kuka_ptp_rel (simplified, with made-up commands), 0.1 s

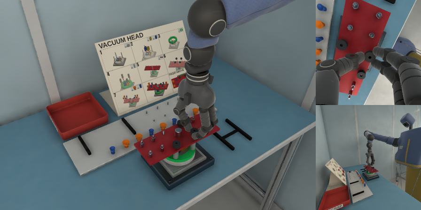R joints 117 33 -115 125 -71 14 -23, 610 -121 159, -3 -1 -100, -92 -38 3, 14, tips 0 -19 176, 15 19 178, -15 17 178. Torso joints 661. Base. Camera 101 261 755, 70 -35 -63, -45 -89 0

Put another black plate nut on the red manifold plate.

PTP_REL {A1 -0.13, A2 0.05, A3 -0.04, A4 0.14, A5 0.04, A6 -0.21, A7 0.09}
GRIP(0.0)
